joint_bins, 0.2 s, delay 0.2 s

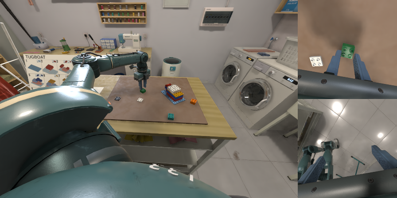R joints 29 105 -10 120 -69 100 -153, 301 -413 229, 0 0 -100, 0 -100 0, 110. L joints 88 68 -94 70 91 -85 94, 483 514 54, -1 0 -100, 100 3 -1, 30. Torso joints 406. Base. Head 45 41. Camera 89 59 462, 53 53 -66, 71 -71 0

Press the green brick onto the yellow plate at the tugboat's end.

127 128 129 128 128 128 128 255 127 127 128 127 128 130 128 69 128 128 128 128 128 128
